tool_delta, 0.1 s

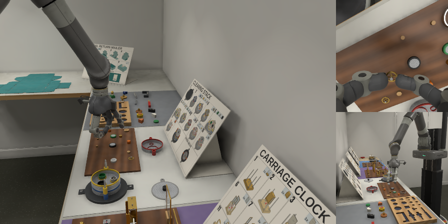R -256 521 1011, 0 100 1, 32 -1 95, 10, tips 0 -18 158, 30 102 173, 0 15 160, -30 103 173. Base. Camera 613, 1 38 92, 100 -2 0

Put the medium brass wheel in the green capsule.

R470447494501501512490t500504498i500497502m500495497r500495503 B500500500
